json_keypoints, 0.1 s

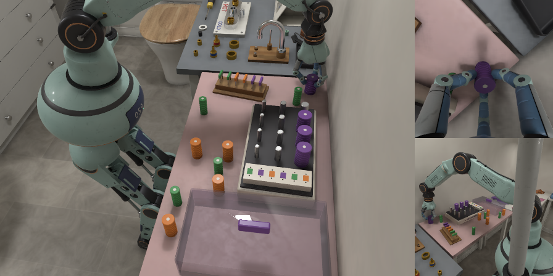R 620 166 51, 10 0 -100, 98 18 10, 32, tips 0 -23 147, 21 12 147, -21 12 147. Base. Camera 499 -810 814, -17 65 -74, 98 18 -7
{"arm": {"points": [607.7, 165.8, 170.2, 594.4, 161.0, 48.3, 645.0, 170.1, 53.3], "thumb": [0.0, -23.4, 146.7], "index": [21.2, 12.1, 146.9], "middle": [-20.5, 11.9, 147.3]}, "base": [0.0, 0.0, 0.000]}

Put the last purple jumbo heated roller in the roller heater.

{"arm": {"points": [607.8, 165.9, 169.4, 602.7, 162.6, 48.3, 636.8, 168.8, 51.7], "thumb": [0.0, -12.4, 141.7], "index": [6.3, 4.1, 139.9], "middle": [-5.5, 2.9, 139.3]}}
